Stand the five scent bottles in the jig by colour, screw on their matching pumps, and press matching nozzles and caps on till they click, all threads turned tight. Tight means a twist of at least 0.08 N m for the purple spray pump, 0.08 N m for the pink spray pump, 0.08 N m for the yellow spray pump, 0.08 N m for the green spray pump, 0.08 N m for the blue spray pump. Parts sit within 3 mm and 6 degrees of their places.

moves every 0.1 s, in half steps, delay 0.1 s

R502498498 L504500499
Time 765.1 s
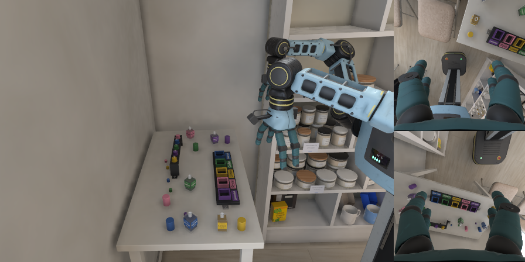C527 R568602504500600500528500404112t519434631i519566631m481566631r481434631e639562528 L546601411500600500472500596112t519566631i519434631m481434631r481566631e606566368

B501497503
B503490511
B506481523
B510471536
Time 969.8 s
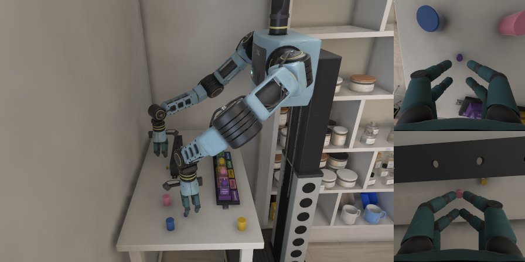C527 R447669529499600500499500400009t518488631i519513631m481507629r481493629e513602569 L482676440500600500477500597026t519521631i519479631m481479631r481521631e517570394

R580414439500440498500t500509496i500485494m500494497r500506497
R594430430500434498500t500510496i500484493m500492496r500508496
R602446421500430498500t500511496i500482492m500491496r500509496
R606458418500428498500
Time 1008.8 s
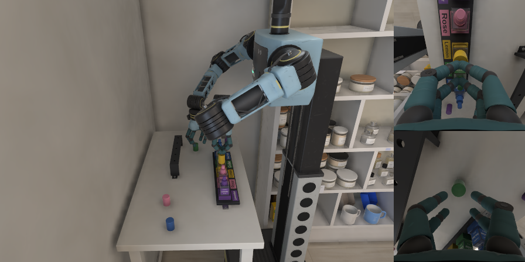C527 R490671553500600500586500550040t518472631i519528631m481528631r481472631e527583611 L517655503500600499400500502000t519505629i519496629m481495630r481504630e504585430

R496530501t500506499i500495500m500496500r500504500 L497488495t500482490i500528483m500527482r500472481
R496540501 L480464484t500484492i500525486m500524485r500475484
R500538500t500505500i500490500m500490500r500510500 L461446469t500486493i500523487m500522487r500477486
R502524498t500504500i500495500m500496500r500504500 L434454449t500494496i500513492m500513492r500487492
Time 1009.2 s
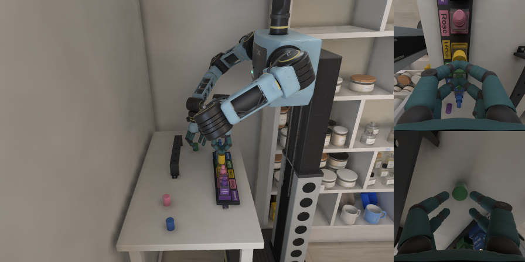C527 R489676553501600500587500550031t518477631i519524631m481525631r481475631e526586609 L515652502500600500400500502000t519505630i519495630m481495630r481505630e503583426

Rt500504500i500495500m500496500r500504500 L414480434t500510500i500493499m500493499r500507499
Rt500501500i500498500 L398508425t500521502i500478501m500479501r500521501
Rt500504499i500492498m500493498r500507498 L391526419t500520501i500477501m500478501r500522501
Rt500507497i500486495m500488496r500512496 L390538421t500513501i500482501
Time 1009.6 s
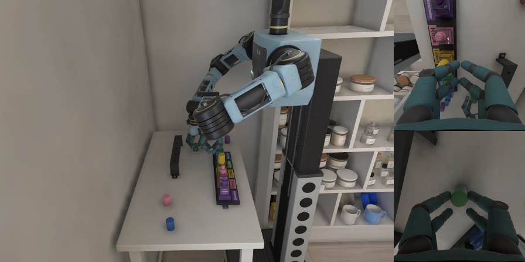C527 R489678553500600500586500550026t518479631i519521631m481520631r481480631e526586609 L501649491500600500400500502019t519519631i519485631m481484631r481516631e505578415

R502498500t500509497i500485495m500487496r500512496 L392544422t500505500m500492500
R504482499500502500500t500510497i500484495m500490497r500510497 L394548424
R507460495500504500500 L396550424
R514434478500512500500t500510497i500484494 L396552424
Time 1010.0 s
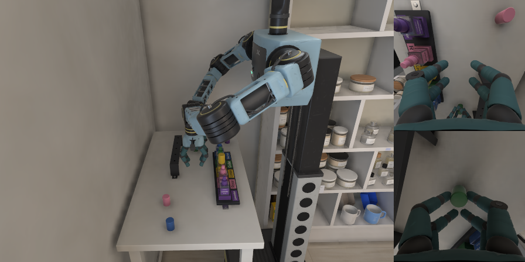C527 R489678553500600500587500550023t518480630i519519631m481508627r481491627e526586609 L484655480501600500400501502039t519528631i519472631m481472631r481527631e507577410

R526418460500518500500t500511497i500483494m500497499r500503499 L398554425
R542412436500526500500 L405554430
R553416418500532500500 L416552438
R564426404500538500500 L436546452
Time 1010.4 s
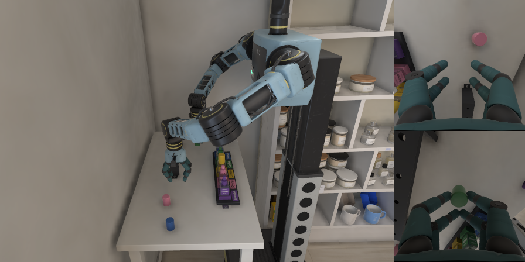C527 R493664546500600500592500540023t518480630i519519631m481507627r481493627e526584610 L465665466501600500400501502040t519528631i519472631m481472631r481528631e508579411

R568434394500542500500 L455538467
R573442391500542498500 L477524482
R573450389500540498500e459546425
R570460395500534498500
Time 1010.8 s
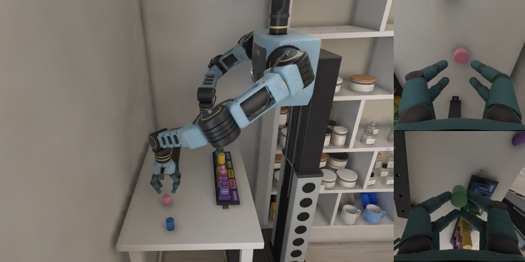C527 R504654529500600500598500518023t518480630i519519631m481507627r481493627e521590602 L458671461501600500400501502040t519528631i519472631m481472631r481528631e507581414

R564468404500528500500
R553482422500520500500
R539494444500514500500
R522500469
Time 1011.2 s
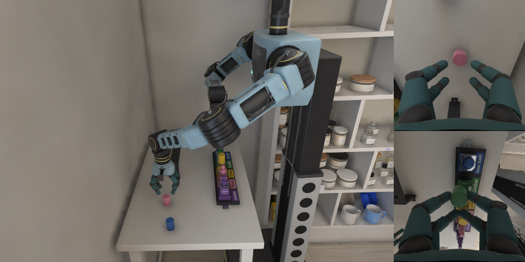C527 R514649514500600500600500502023t518480630i519519631m481507627r481493627e517597589 L458671460500600500400500502040t519528631i519472631m481472631r481528631e507581414

R510502488
hold
hold
hold
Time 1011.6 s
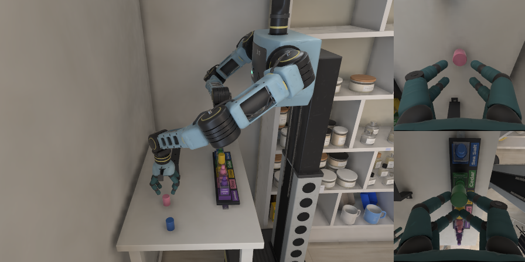C527 R516649511500600500600500500023t518480630i519519631m481507627r481493627e517598587 L458671460500600500400500502040t519528631i519472631m481472631r481528631e507581414

hold
hold
R504512503498500498500t500512496i500480492m500495497r500505497
R507526505t500516494i500474488m500489494r500511494
R507544505t500517494i500473488m500488494r500512494
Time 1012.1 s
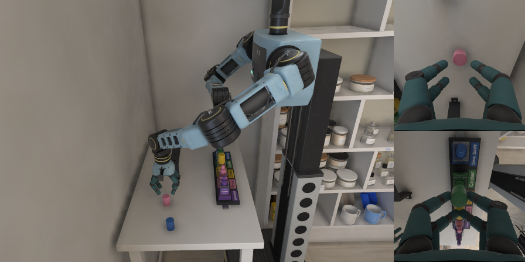C527 R516650512501600500600499500023t518480630i519519631m481506626r481494626e517598588 L458671460500600500400500502040t519528631i519472631m481472631r481528631e507581414

R506552503t500519493i500471486m500486493r500514493
R504546501i500470486
R502532500t500514495i500477490m500490495r500510495
R502516500t500505498i500492497m500497498r500503498
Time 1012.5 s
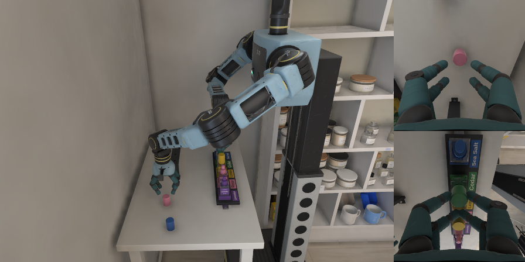C527 R517658512501600500600499500022t518481630i519519631m481505626r481494626e519600588 L458671461500600500400500502040t519528631i519472631m481472631r481528631e507581414

Rt500499500i500501500m500501500r500499500
R502502500t500497500i500503500m500503500r500497500
Rt500495500i500505500m500505500r500495500
Rt500493501i500506500m500513503r500487503
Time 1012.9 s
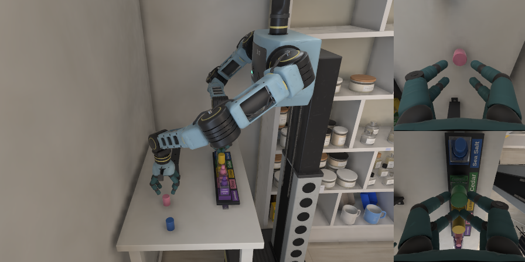C527 R517659512501600500600499500029t518477630i519522631m481509627r481491627e520600589 L458671461500600500400500502040t519528631i519472631m481472631r481528631e507581414

Rt500495501m500514504r500486504
Rt500499500i500502500m500513503r500487503
R502496500r500492502
R502478500m500505501r500495501
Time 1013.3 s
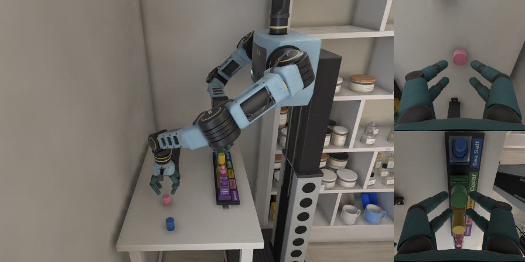C527 R517659512501600499600499500037t518473631i519526631m481522630r481478630e520600589 L458671461500600500400500502040t519528631i519472631m481472631r481528631e507581414

R502460500t500504500i500495500m500499501r500501501
R502458498
R501470496502500502500t500502500i500499500m500500501r500500501
R501484494t500506498i500490497m500489497r500511497
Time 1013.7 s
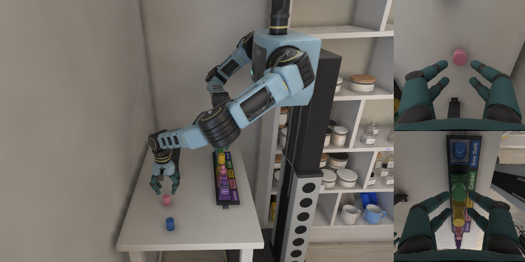C527 R517654512501600499600499500030t518477631i519523631m481523631r481477631e519599589 L458671461500600500400500502040t519528631i519472631m481472631r481528631e507581414

Rt500500501i500499500m500498500r500502500
Rt500507498i500487496m500487496r500513496
Rt500502501i500498501m500498501r500502501
Rt500504501i500498501m500498501r500503501
